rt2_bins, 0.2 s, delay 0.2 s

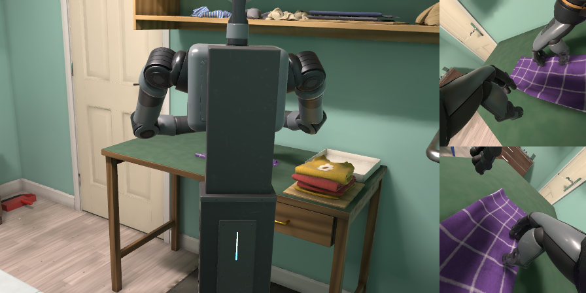R 658 -106 17, 2 2 -100, 58 81 3, 44, tips 17 16 123, 26 76 124, 6 78 124, -15 74 121. L 535 8 95, 4 1 -100, -96 -29 -4, 44, tips 17 -17 123, 26 -77 125, 6 -77 125, -15 -78 121. Base. Camera -1264 132 637, 95 -7 -29, -6 -100 3

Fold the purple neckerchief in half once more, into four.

0 128 128 128 128 128 128 139 128 126 129 128 128 128 128 129 128 128 129 128 128 128 128 128 128 128 139 128 128 128 128 128 128 128 128 128 128 128 128 128 128 128
